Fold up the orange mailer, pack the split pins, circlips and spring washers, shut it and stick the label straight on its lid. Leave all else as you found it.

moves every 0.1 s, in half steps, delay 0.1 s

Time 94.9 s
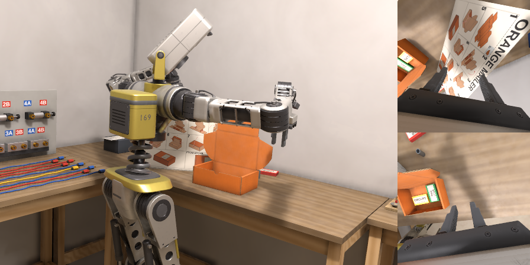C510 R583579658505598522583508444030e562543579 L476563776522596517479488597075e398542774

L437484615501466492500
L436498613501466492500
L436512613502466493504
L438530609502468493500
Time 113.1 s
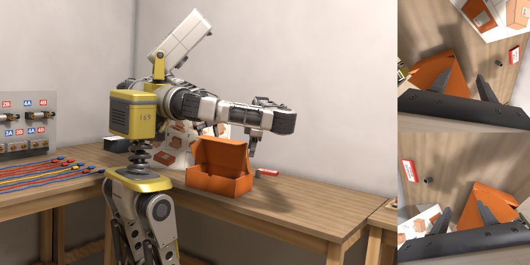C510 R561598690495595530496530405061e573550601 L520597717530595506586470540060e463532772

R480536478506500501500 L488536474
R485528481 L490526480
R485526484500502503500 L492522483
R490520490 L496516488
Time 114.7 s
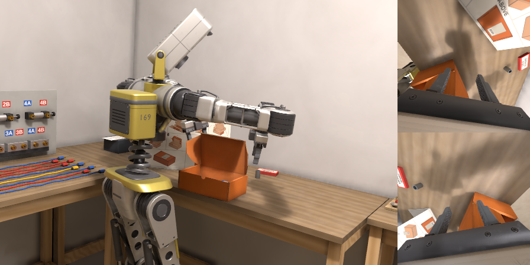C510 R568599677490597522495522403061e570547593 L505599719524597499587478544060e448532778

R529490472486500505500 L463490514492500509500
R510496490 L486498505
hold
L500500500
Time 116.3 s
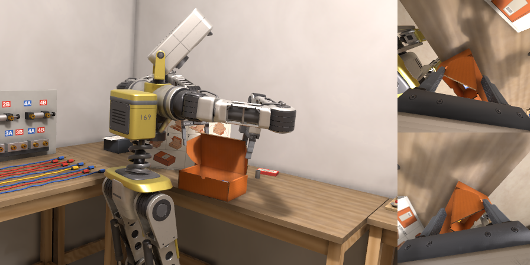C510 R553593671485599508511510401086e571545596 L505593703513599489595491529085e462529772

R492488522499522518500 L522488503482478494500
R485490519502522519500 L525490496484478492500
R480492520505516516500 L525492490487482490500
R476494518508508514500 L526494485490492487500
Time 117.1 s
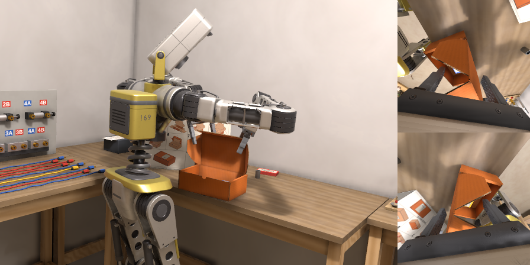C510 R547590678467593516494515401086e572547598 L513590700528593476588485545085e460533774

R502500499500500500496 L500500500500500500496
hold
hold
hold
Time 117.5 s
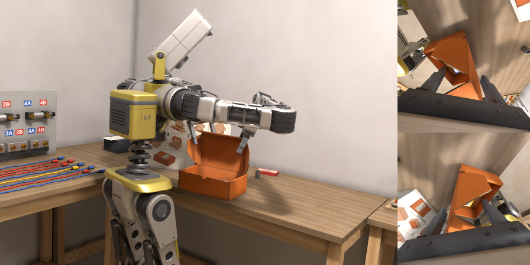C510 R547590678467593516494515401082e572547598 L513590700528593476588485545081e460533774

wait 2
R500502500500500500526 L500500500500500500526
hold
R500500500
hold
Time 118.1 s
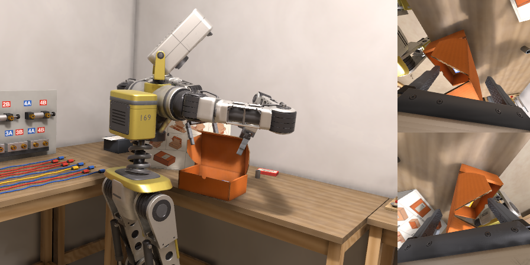C510 R547590678467593516494515401108e572547598 L513590700528593476588485545107e460533774

R503500498499496496500 L489504506508508504500
R511504491500488487500 L471508512521522511500e513474490
R516506488499482483500 L459512519532532515500
R517506486500480480500 L458512525535534516500
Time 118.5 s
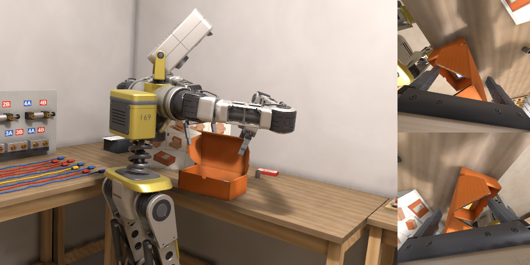C510 R549591677473595513503515401108e572546598 L508591702519597486594486530107e462529772

R517508489500480480500 L469510522527528512474
R518508491501480482500 L484504512513514507500
R521506491501480482500
R522506493498480481500
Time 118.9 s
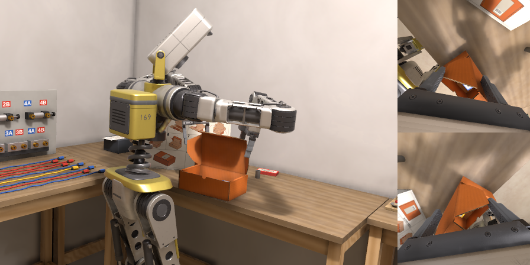C510 R553592674485598510520513403108e572546598 L504593705512599496598489517083e464526770

R516504495499486486474
R507502499499494493500
R502500499500498497500
hold
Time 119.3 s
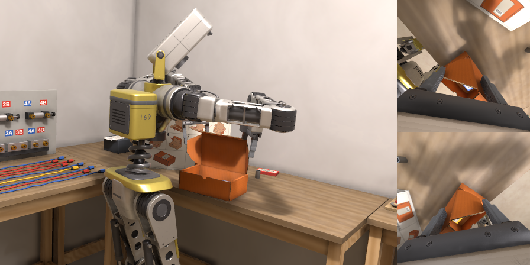C510 R555593674492599509527511404084e572546598 L504593705512599496598489517083e464526770

hold
hold
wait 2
R506500511 L509500511
R514500525 L516500523
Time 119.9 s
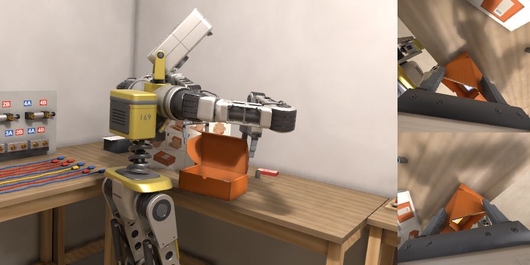C510 R556593674492599509526511404084e572546599 L504593706512599496598489517083e464527770

R523500543 L526502540
R533502558 L537502555
R538502569 L546502568
R542502576e512496564 L548502574
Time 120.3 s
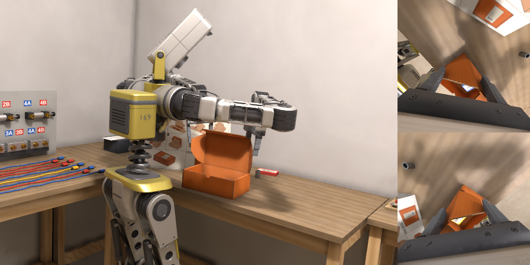C510 R562592685492599508526510404084e575546609 L511593716511599496598490517083e459529773

R542502576 L548502574
R538502572 L544502570e485504507
R530502558 L536502556
R522502541 L528502539
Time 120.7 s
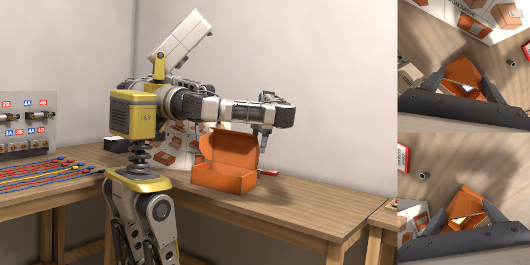C510 R570592698491599508526510404084e576545622 L519593730511599496598490517083e455530775

R510502523 L516502521
hold
hold
hold
R498502504503498500496 L504500502500500497496
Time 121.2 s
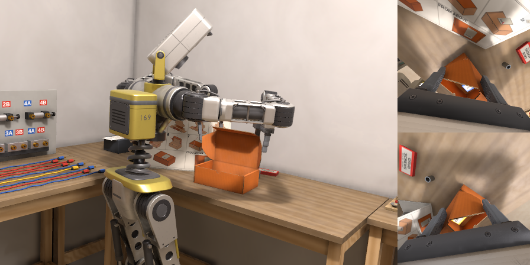C510 R572592701492599508526510404084e576545624 L521593732511599496598490517083e455530775

hold
hold
L503500500500502497506
R497502502501502502500 L504500499500498497500
R496502501501510504500 L505500496498490497500
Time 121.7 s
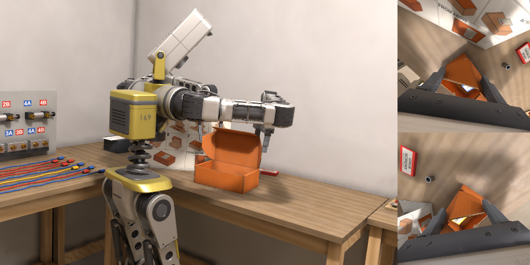C510 R572593701492599509525511404083e576545624 L521593732511599496598489518082e455530775

R493502501501518507500 L505500494495480496500
R492502499501526507506 L504500489494472495506
R492502499501530507506 L503500488492468493506
R492502499499532508506 L503500488491466495506
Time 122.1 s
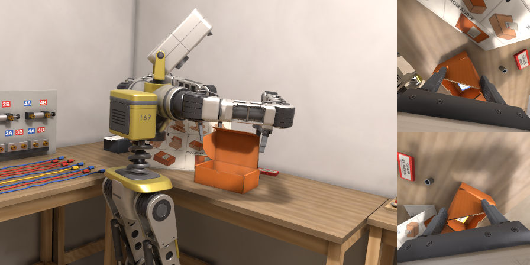C510 R570593700488599511508512401079e576546623 L521593730515599495592488537078e455531775

R492500499500534510506 L506500488492464496506
R490500500500534510506 L506500488492464496506
R490502500497534510506 L506500488490464497506
R490502500497534510506 L507500489488464497506
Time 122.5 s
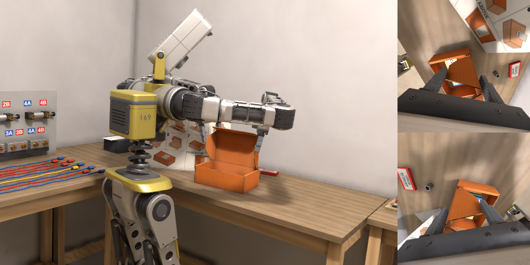C510 R568593700484598513482511402073e576547621 L522593728519598493578489561073e455531775

R491500502497532510506 L508502491490466497506
R491500502497528510506 L507502492490470497506
R494502502498520507506 L505502494493478498506
R497502500498510504506 L502502496497490500506
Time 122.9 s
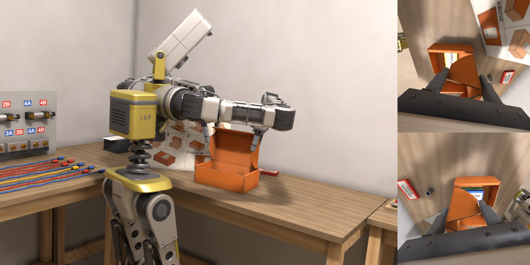C510 R567593701481597516462507408068e576548621 L524593726523597491563492577069e454532776

R500502500498502501506e500492497 L499502498498498501506
hold
R500500500500500500506 L500502500
L500502500500502500506
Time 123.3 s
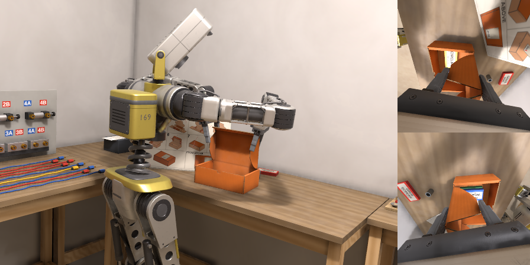C510 R566593701481597516460507409067e576547620 L524593726523597491562493578068e454532776

hold
hold
R497504492508498494500 L497504492509500495500
R493508485517498489500 L491508485518500491500e514482492
R488514479525500486500 L487514477526502488500e523478487
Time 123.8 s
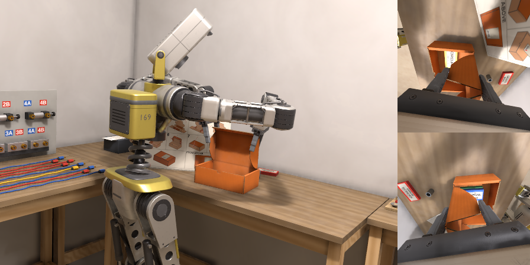C510 R566594700484597520461512409067e576547615 L523593725526597495562488578068e456531775

R487516477528500483500 L486516475529502485500e532480483
R488520474531500481500 L485520474532500483500
R488522474531500481500 L486522475532500483500
R489524476531500481500 L487524477532502483500
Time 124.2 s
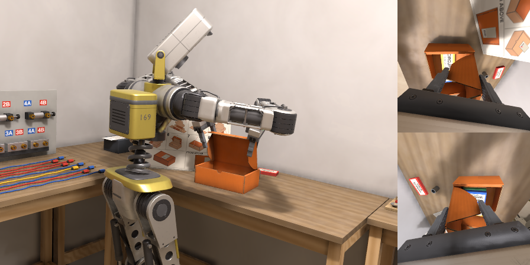C510 R563597695496591541464537414067e572550599 L520597720538591515558464573068e464527770

R491526479531500481500 L488526481532502483500
R491526482530500479500 L488526481532500483500
R491526482528500481500 L489526483531500484500
R492524483525500483500 L491524485527500486500
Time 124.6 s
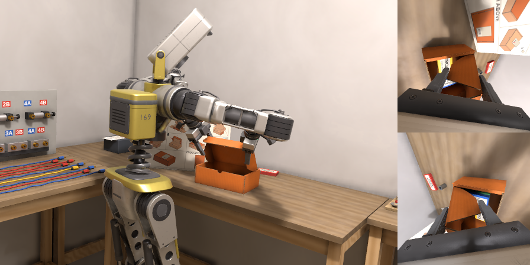C510 R560602691509579561471561426067e565552585 L517602716550579536552439561068e479531760

R493522488522498486500 L493522488523500487500
R497514492512498493500 L497514492514500492500
hold
hold
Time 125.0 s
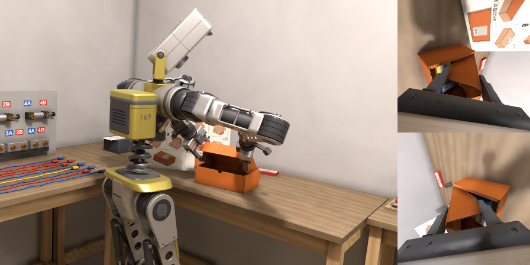C510 R559605689514568571477573435067e562552580 L516605714556569546546428552068e487534753

hold
R500502500499500498515 L498500501501500502505
hold
hold
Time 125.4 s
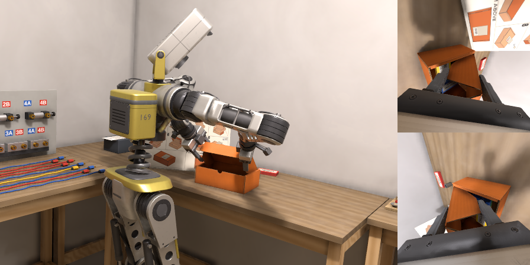C510 R559606689515569571477572435082e562553580 L516605714556569546546428552068e487534753

hold
R501494489488502504526
R504482466468504515500
R498472458448504521500
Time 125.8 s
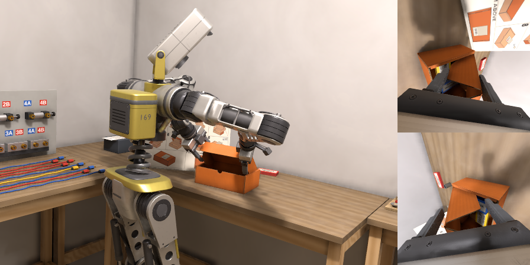C510 R560605687514574566474567431108e562551580 L516605714556569546546428552068e487534753

R479462470435504520500
R461462489428504518500e564486628
R451466508427502511500 Le502494496
R449476519438500505494
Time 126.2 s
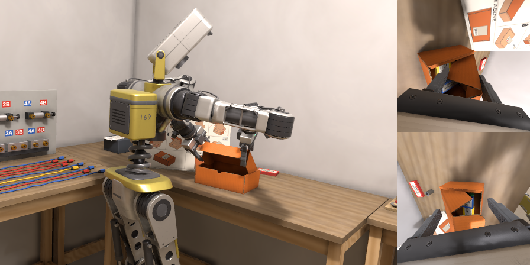C510 R555597682503597526465525410108e573548603 L516605714556569546546428552068e487534752

R459496522460500504500
R475508520481500502500 L501502502500500500512
R489508509
hold
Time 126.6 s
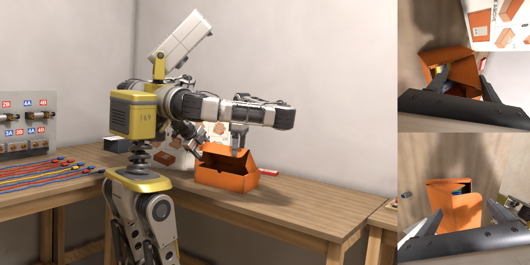C510 R547596686501600500465500406102e576547620 L516605714556569546546428552080e487534752

hold
L489496506502498509500
L468490520504492528500
R500500500498500501500 L454490536504498548490
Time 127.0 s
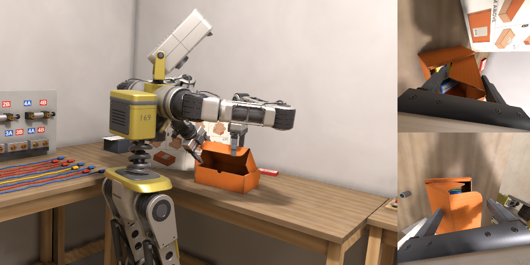C510 R547596686501600501465501406102e576547620 L513605716548573548551432552080e485532754

L456500544496522564500e432452556
L466510547486544569490e409444566
L479516539476560554500e400460563
L492520529470570536500e397486560
